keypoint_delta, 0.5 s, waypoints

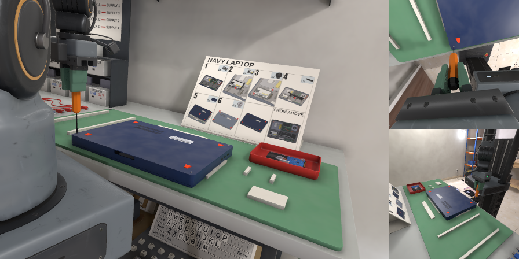R -275 99 620, 0 100 1, 86 0 -51, 18. Base. Camera 257, 3 27 96, 99 -12 0

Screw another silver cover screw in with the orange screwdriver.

R498504504521500506477500491 B500500500
